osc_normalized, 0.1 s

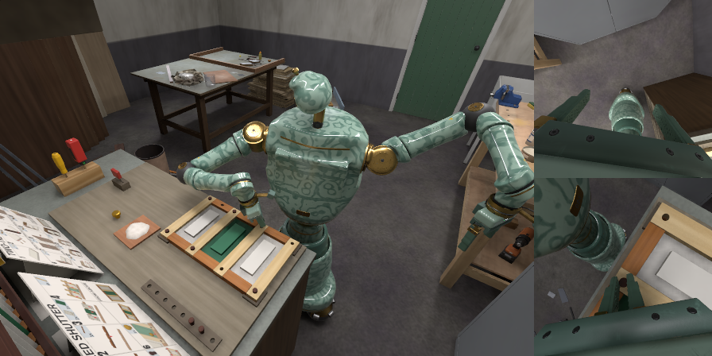R 310 -131 71, -18 30 -94, 86 50 0, 14. L 283 538 217, 0 0 -100, 70 -71 0, 110. Base. Camera 978 119 827, -75 -26 -61, -34 94 1

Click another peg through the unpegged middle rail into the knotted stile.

[0.001, 0.000, -0.011, 0.000, 0.000, 0.000, 0.88, 0.000, 0.000, 0.000, 0.000, 0.000, 0.000, -1.00, 0.000, 0.000, 0.000]
